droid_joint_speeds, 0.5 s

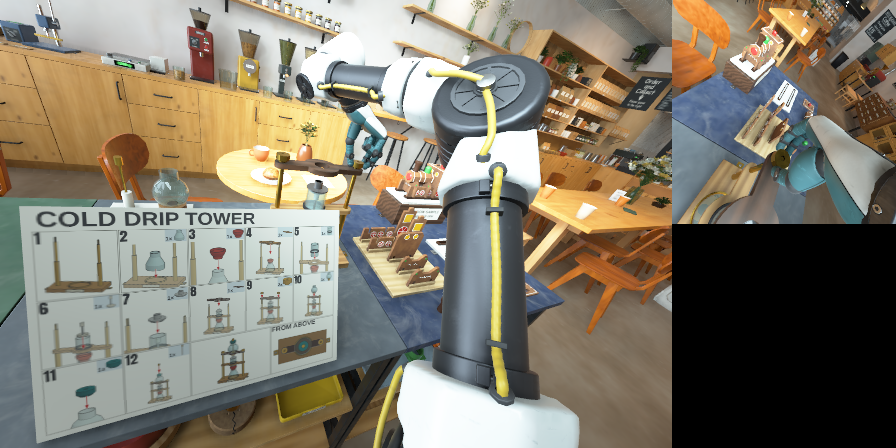R joints -4 139 70 107 -99 110, 433 -635 1069, -1 0 -100, -56 -83 0, 22, tips 15 29 124, 23 65 125, 6 65 125, -10 42 57, -22 41 51. Torso joints 138. Base. Head -57 23. Camera 180 -82 1239, 37 -77 -51, -81 -54 23

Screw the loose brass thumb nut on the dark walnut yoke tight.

[-0.52, 0.14, -0.76, 0.38, -0.36, 0.23, 0.92, -0.004, -0.037, 0.012, 0.004, 0.014, 0.004, 0.001, 0.016, 0.008, 0.001, -0.002, 0.000, 0.000, 0.000, 0.000, 0.000, 0.000, 0.000, 0.000, 0.00, 0.00]
